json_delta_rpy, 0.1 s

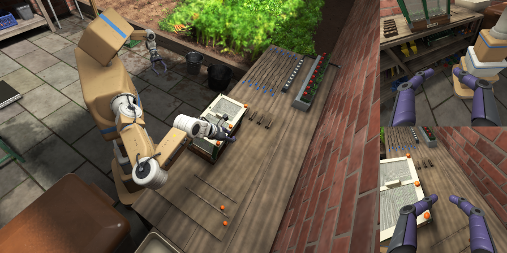R 429 -481 347, 78 0 -63, 7 -99 9, 22, tips 0 -20 146, 0 19 147. L 370 340 145, 1 -86 -51, -100 -1 0, 38, tips 0 28 146, 0 -27 146. Base. Camera 11 -858 1073, 29 54 -79, 90 -42 4

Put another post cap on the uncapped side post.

{"right": {"position": {"x": 0.5, "y": -1.8, "z": 2.7}, "rotation": {"roll": 0.4, "pitch": 0.1, "yaw": -0.5}, "grip": 0.19, "thumb": {"thumb_x": 0.0, "thumb_y": -3.0, "thumb_z": 0.0}, "index": {"index_x": 0.0, "index_y": 3.5, "index_z": 0.0}}, "left": {"grip": 0.31}}
